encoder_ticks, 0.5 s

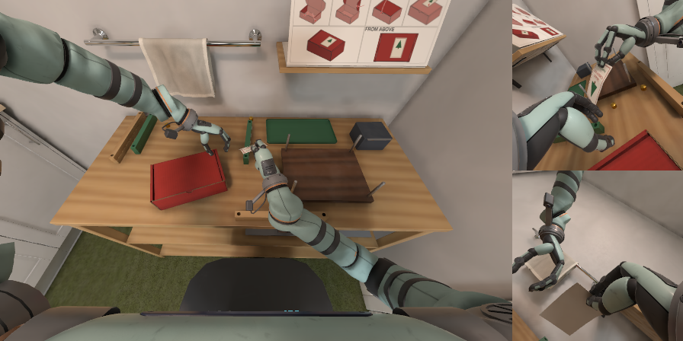R joints 18 18 -49 121 -46 -52 82, 454 5 210, 87 28 -41, 40 12 91, 0, tips 13 32 104, 18 40 105, 4 42 105. L joints 118 46 -144 90 14 43 77, 489 125 162, -23 -13 -97, -36 93 -4, 34, tips 12 -16 105, 18 -63 105, 3 -63 106. Torso joints 287. Base. Head 0 50. Camera 111 1 585, 58 0 -82, 0 -100 0
2257,2251,1496,3425,1526,1461,2982,0,13,32,104,18,40,105,4,42,105,3389,2570,409,3071,2211,2537,2926,34,12,-16,105,18,-63,105,3,-63,106,287,0,0,2048,2049,2618

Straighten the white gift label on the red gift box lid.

2272,2225,1480,3390,1506,1467,2995,0,13,39,101,17,34,102,4,39,103,3388,2570,409,3071,2211,2537,2926,34,12,-16,105,18,-63,105,3,-63,106,287,0,0,2048,2049,2618
